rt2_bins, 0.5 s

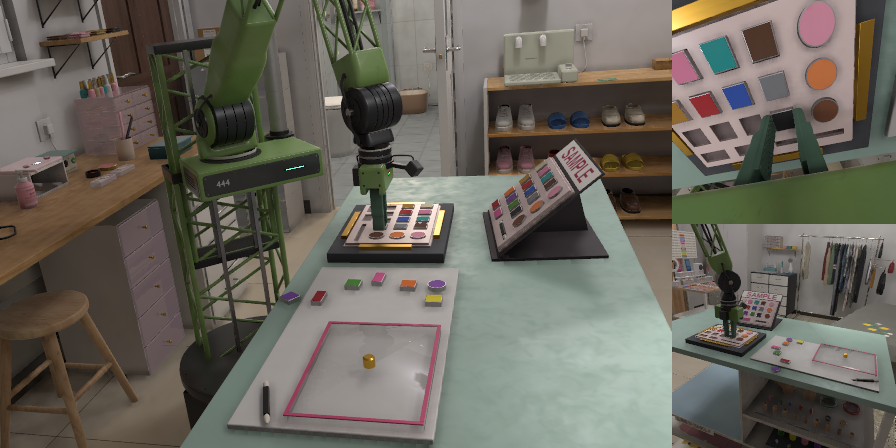R 729 99 28, 0 0 -100, 78 -63 0, 25. Base. Camera 1817 -479 495, -86 38 -34, 43 90 -10

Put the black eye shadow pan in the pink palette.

0 128 128 127 128 128 128 158 128 128 128
